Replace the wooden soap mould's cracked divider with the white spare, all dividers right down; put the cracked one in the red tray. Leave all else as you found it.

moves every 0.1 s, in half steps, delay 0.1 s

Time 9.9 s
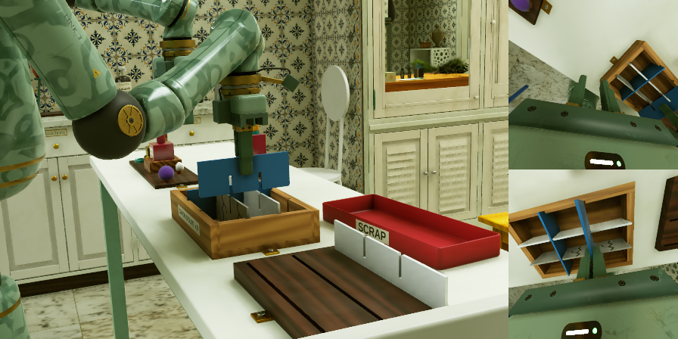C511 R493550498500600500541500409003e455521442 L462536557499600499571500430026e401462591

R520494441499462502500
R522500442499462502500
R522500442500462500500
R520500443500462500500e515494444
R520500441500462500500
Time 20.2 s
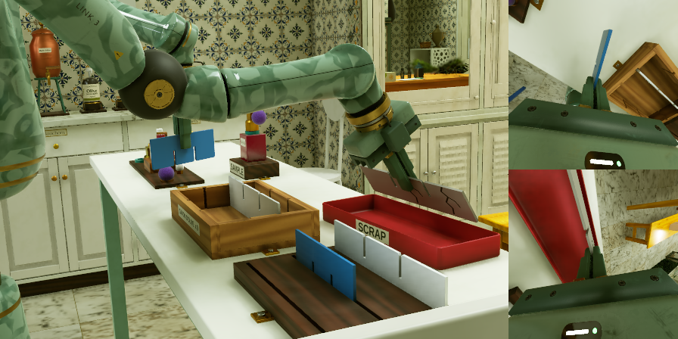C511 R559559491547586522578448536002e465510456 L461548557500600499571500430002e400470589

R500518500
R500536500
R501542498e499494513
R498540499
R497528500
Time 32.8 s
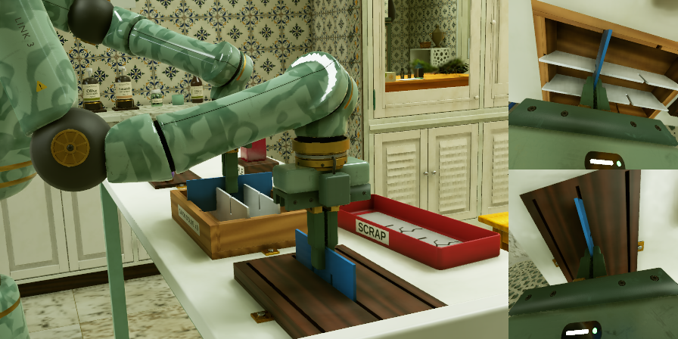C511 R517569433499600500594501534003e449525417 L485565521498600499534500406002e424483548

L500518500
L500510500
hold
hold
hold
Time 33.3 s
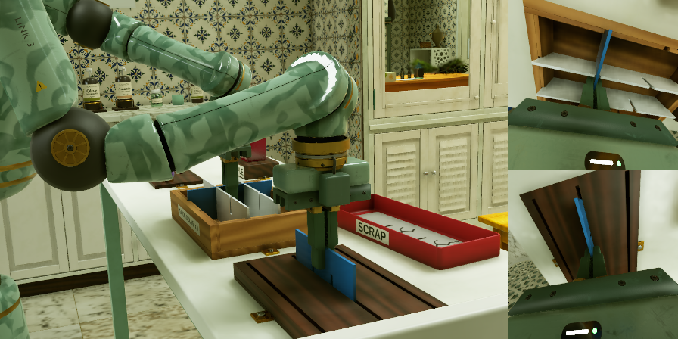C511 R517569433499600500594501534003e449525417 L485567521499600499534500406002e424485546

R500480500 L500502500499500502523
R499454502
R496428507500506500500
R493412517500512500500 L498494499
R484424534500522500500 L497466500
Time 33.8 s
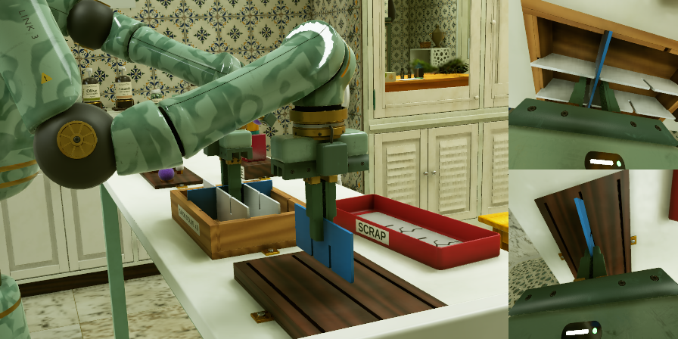C511 R517555435500600499595500530003e453521410 L486567521498600499534499406025e424485546

R479452548499532502500 L496436505500500500540
R478476558499538502500 L487422521500494500540
R478492558500538500500 L474424539500486500540e487450579
R475498558500538500500 L457446561500478500540e470456591
R477498557500538500500 L443474580502472501514
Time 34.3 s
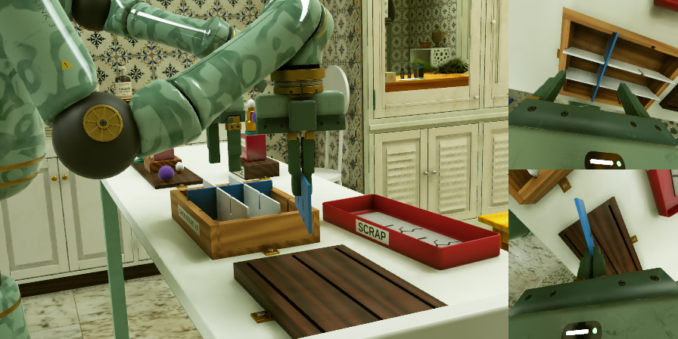C511 R511548450499600498600501497003e457520412 L481550529500600499543499410105e421474565

R478500558500538500500 L438492589502470501500
R478500558499538502500 L439498590500468500500
R477498557499538502500 L442502585499470502500
R478498555500538500500 L444502579500472503500
R477500557500538500500 L459500559502478501500
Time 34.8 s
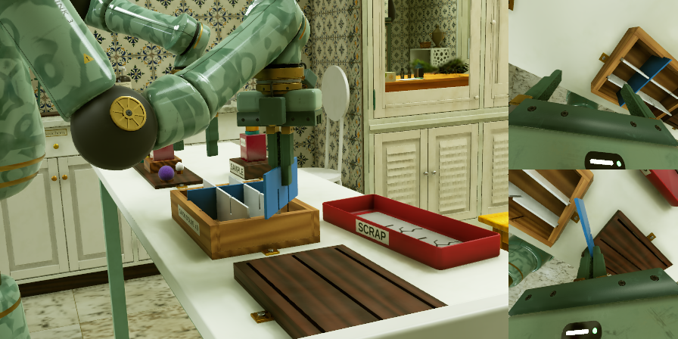C511 R505548466498600497592500462003e461519418 L465549552500600499566500425109e405471585

R478500555499538502500 L474498539500486500500
R478500555499538502500 L487500518
R478498558500540500500
R478498555500540500500
R478498555499538502500 L500498500
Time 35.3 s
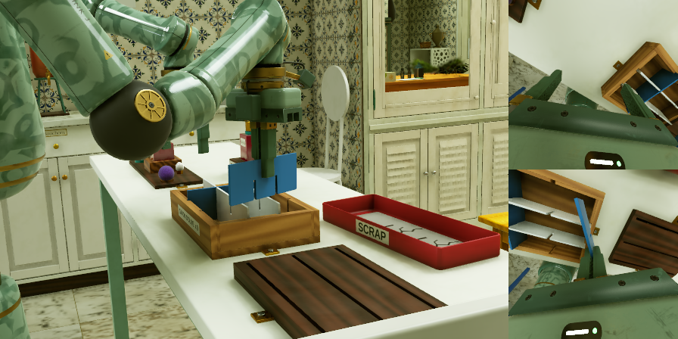C511 R499548481497600496572500431003e463518427 L461549557500600499571500430109e401470589

R477498557499538502500
R477498557502538501500
R477500557502538501500
R479502554500536500500e486500549
R483508544500528500500e481504542
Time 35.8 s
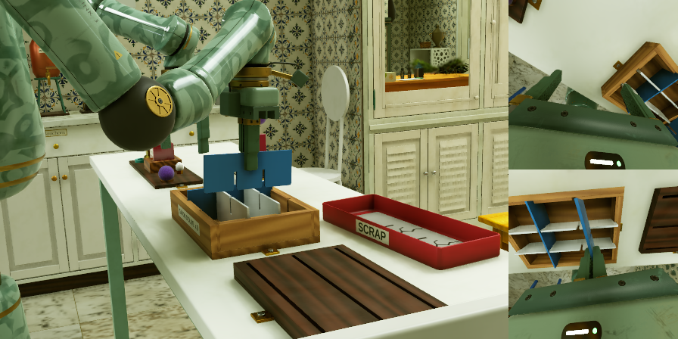C511 R493549497494600497543499410003e462517440 L461549557500600499571500429109e401470589

R488510529502520501500
R494506513
R497502503500502500500
hold
hold
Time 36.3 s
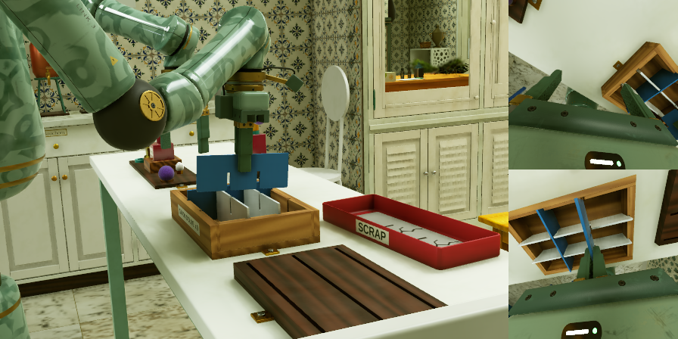C511 R492550501493600497535500406003e459518445 L462549557500600499571500429109e401470589

R500518500
R502534501501500498500
R500532500
R500520500
R504512501
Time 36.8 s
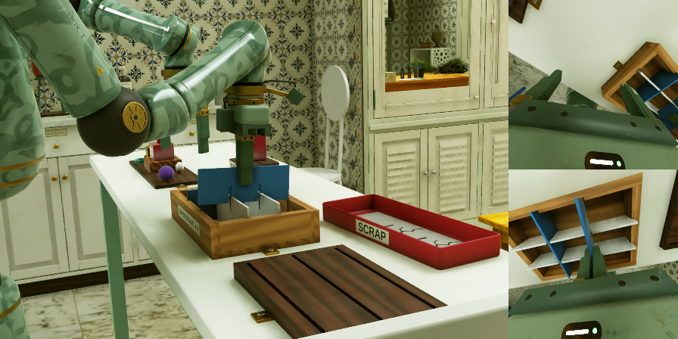C511 R492557501494600498535500406003e452521448 L461549557500600499571500429109e401470589

R507510501
R504512501500500497500
R503518500501500493500
R501528498502500491500 L500500500
R498534499505500491500
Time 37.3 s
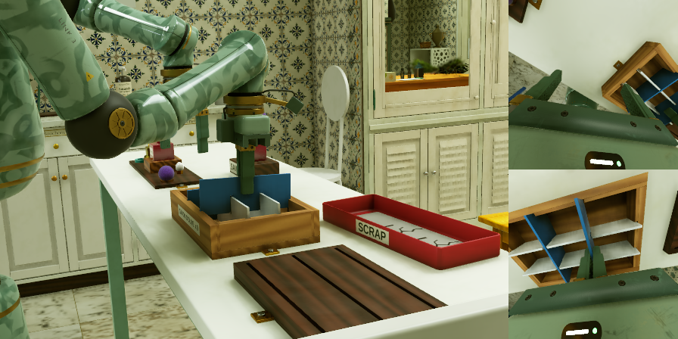C511 R492562501497600498535500406003e446522451 L461549557500600499571500429109e401470589

R500532500502500494500e472508499
R500524500
R500516500
R501512498
hold
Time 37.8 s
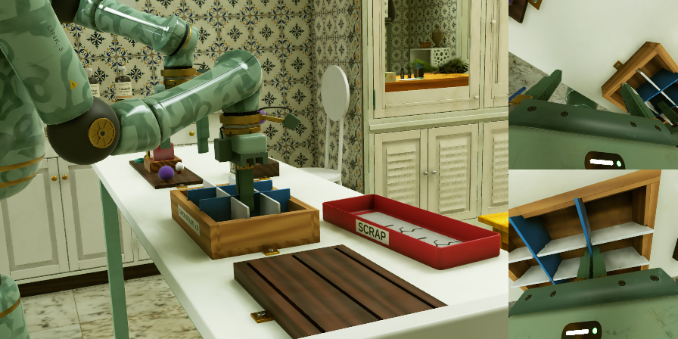C511 R492567501500600500535500406003e442523451 L461549557500600499571500429109e401470589

hold
R501504498500500500523
hold
R500502500
hold
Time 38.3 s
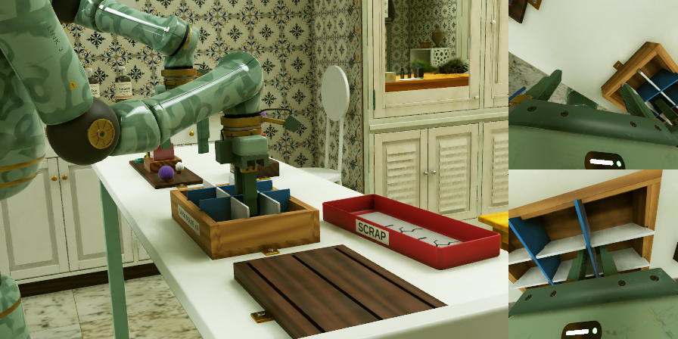C511 R492568501500600500535500406026e442523451 L462549557499600499571500429109e401470589

R497492500
R498466499
R498436496500500500540
R496412483500504500540e562492456
R491404465500510500540e597482420
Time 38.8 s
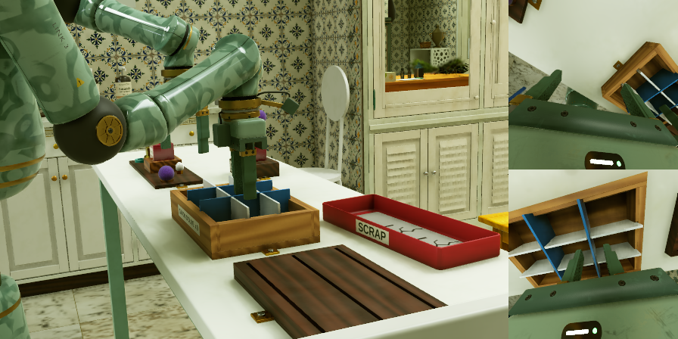C511 R492556500501600500533499406066e449522446 L461549557500600499571500429109e401470589

R480432435500518503540e599474384
R474464411499524504532e568474374
R475484417499520504500e532484400
R479494442499514504500e507494437
R488500471e501498469
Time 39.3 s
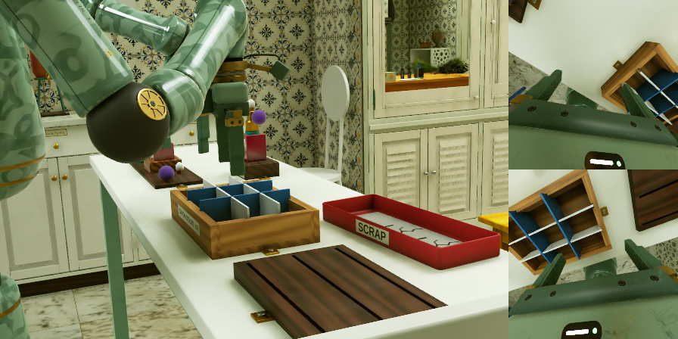C511 R487545482500600500517500402110e463518420 L461549557500600499571500429109e401470589

hold
hold
R500498500500502500500
R498498499
hold
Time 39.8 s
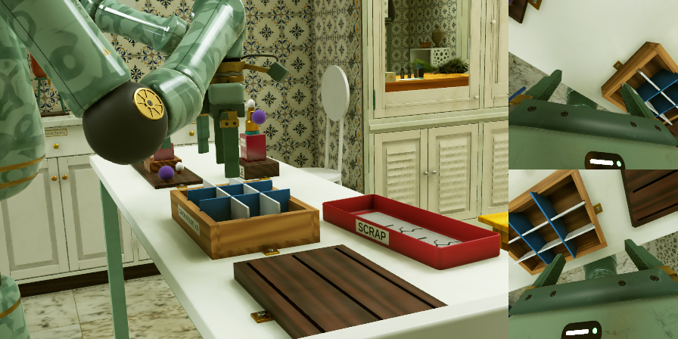C511 R487545481499600500516500401110e463518419 L461549557500600499571500429109e401470589

hold
hold
hold
hold
hold
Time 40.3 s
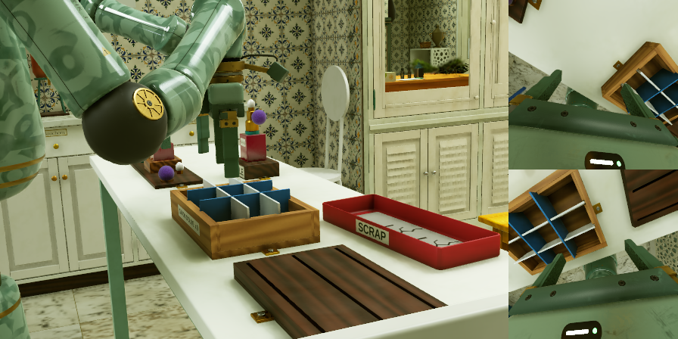C511 R487545481499600500516500401110e463518419 L461549557500600499571500429109e401470589

hold
hold
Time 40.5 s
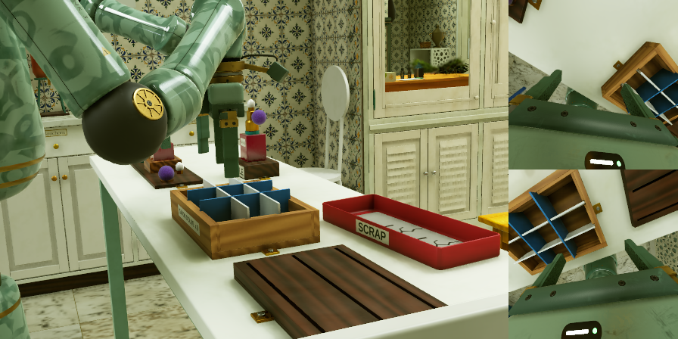C511 R487545481499600500516500401110e463518419 L461549557500600499571500429109e401470589

hold
hold
hold
hold
hold
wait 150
done
